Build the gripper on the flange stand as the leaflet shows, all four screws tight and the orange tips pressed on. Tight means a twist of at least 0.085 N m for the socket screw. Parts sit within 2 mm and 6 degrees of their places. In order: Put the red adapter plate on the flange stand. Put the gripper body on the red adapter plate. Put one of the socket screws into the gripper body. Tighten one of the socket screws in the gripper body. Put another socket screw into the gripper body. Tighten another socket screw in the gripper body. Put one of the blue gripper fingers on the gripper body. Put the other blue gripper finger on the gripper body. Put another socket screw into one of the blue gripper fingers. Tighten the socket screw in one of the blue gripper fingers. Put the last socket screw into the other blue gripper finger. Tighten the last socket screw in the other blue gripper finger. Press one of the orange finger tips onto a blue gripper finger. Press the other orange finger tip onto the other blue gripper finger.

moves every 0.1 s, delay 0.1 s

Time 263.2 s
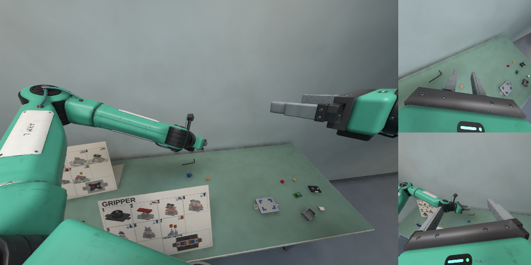C540 R546531315448531580585511551110e635581275 L502613370544568558584492446032e388544334 E515540

B505492496
hold
hold
hold
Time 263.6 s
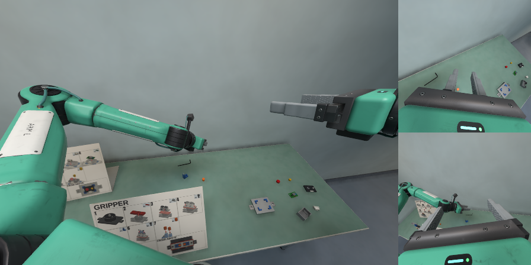C540 R546531316448531580585510551110e637581275 L502613370545568558584492446032e390544335 E515540

hold
hold
hold
hold
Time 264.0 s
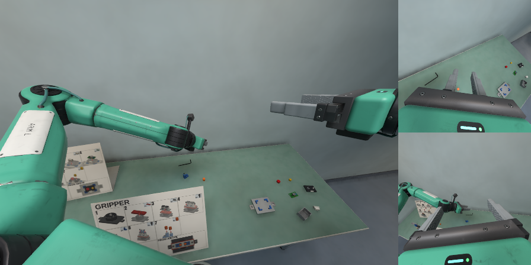C540 R547531316448531580585510551110e637581275 L502613371545568558583492446032e390544335 E515540

L499499498
hold
hold
L497510498498496501500
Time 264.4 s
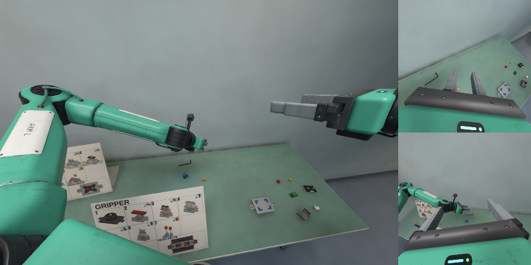C540 R546530316448531580585510551110e637581275 L502613371545568558583492446032e390544335 E515540

L493522498496491501500
L488532497494483502500e513518509
L485537497492477503500e520518512
L485540496492473503500e527521514
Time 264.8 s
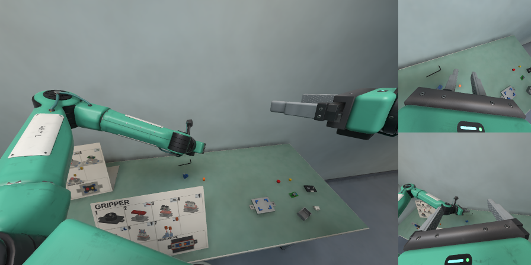C540 R546530316448531580585510551110e637581275 L499623370533573560592490462032e393548337 E515540

L485540496493472503500e527524513
Re499503500 L484540495494471504500e529526512
L483539495496471504500e528527510
L484539495498471504500e529527509
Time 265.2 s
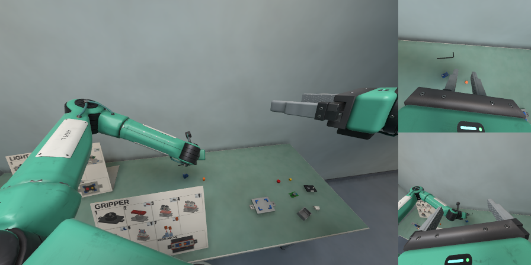C540 R546530316448531580585510551110e637581275 L492640369504580560600493503032e403558342 E515540

L484540495499471504500
L484538496500471504500
L484537496502472504500
L486533497503475504500
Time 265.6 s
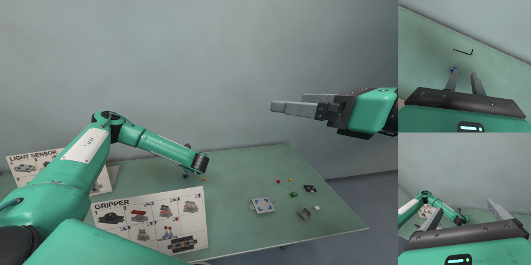C540 R546530316448531580585510551110e637581275 L485657368476580555590498543032e414571345 E515540

L488528497503479504500e522524499
L491524499502487503500
L493521500
L496512501501499500500
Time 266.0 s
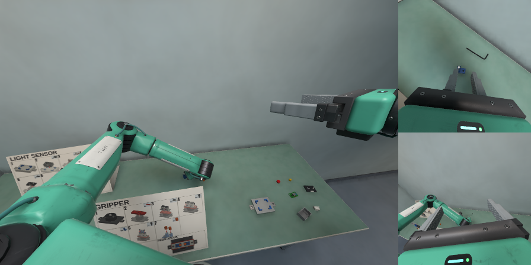C540 R546531316448531580585510551110e637581275 L481669367458577549576500565032e422582344 E515540

hold
hold
hold
L491508497499500500500
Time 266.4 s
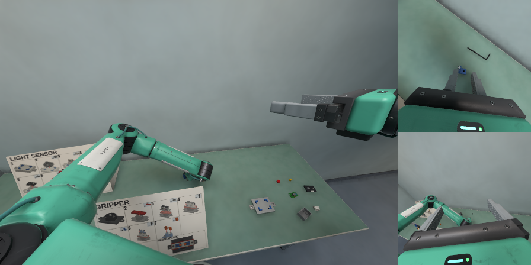C540 R546531316448531580585510551110e637581275 L480671368458576549576500565032e423584344 E515540

L484517496499499500500
L484521500
L489520505
L492521507
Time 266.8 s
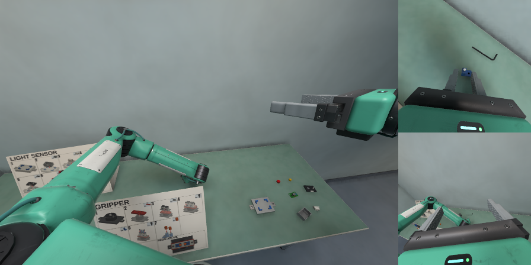C540 R546531316448531580585510551110e637581275 L475678368458577548575500566032e420586343 E515540

L493521506
L495516505
L496510503e504503500
L498504501
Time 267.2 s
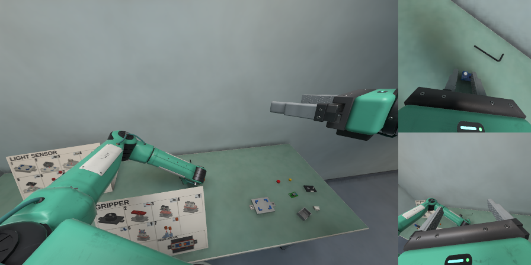C540 R546531316448531580585510551110e637581275 L473686370458577548575501566032e420591341 E515540

hold
hold
L500499499500500500468
hold
hold
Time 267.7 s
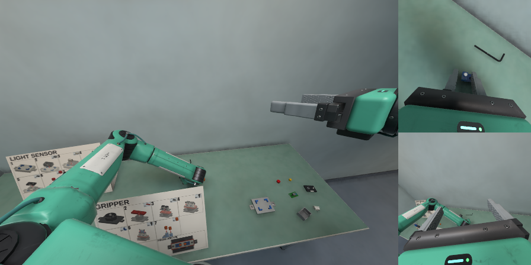C540 R546530316448531580585510551110e637581275 L473687371458577548575500566028e421590341 E515540

hold
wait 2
L499493499
L499487499
L499478499
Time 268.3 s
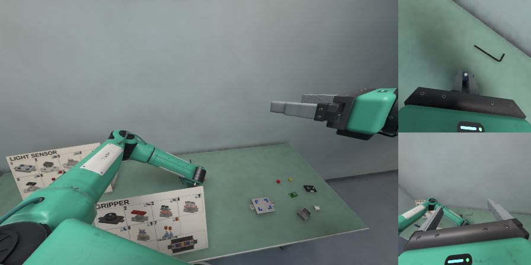C540 R546530316448531580585510551110e637581275 L473686371458577548575500566011e420590341 E515540

L499470499
L495460499500504500500
L489453497500508500500e476468502
L479449493500512500500e464461498
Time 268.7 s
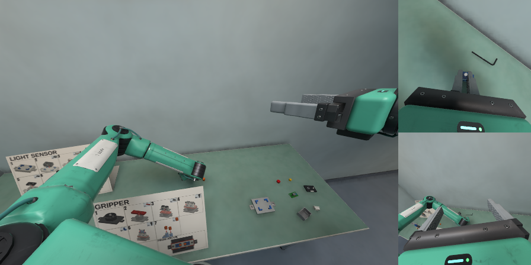C540 R546530316448531580585510551110e637581275 L472674370459577549577500564011e415583342 E515540

L471449490500514500500
L465451488500515500500
L462454487500516501500
L460456486500516501500e440467468
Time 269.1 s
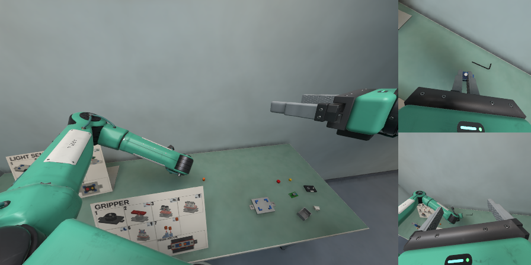C540 R546530316448531580585510551110e637581275 L461653367470577556588500548011e396567339 E515540

Re499502500 L459459486500515500500e438470459
L462465486500513500500
L468474487500511500500e449493453
L477489490500507500500e465506464
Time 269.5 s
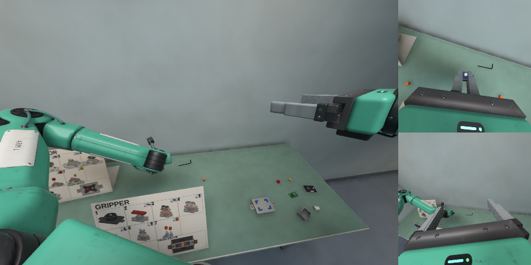C540 R546531316448531580585510551110e637582275 L445636361483577562596500527011e371556322 E515540

L484502494
L492505497
hold
hold
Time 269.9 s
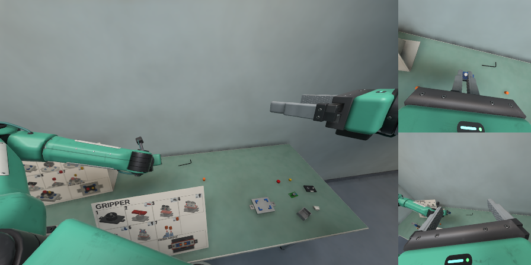C539 R547531316448531580585510551110e637582275 L438635359487577563598500521011e361558311 E515540

hold
L500499498
hold
B500501504
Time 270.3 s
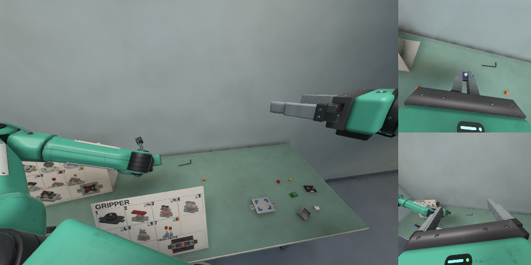C540 R547531316448531580585510551110e637582275 L438635359486577563598500521011e360558311 E515540

B499505515
B498510531
B497515547
B496519559
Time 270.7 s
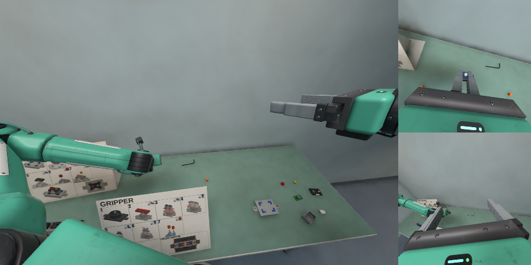C539 R546531316448531580585511551110e635582275 L437635359486577562598501521011e359558311 E515540

B495521567
L498500499500501500500 B495522571
B495522571
B495521566
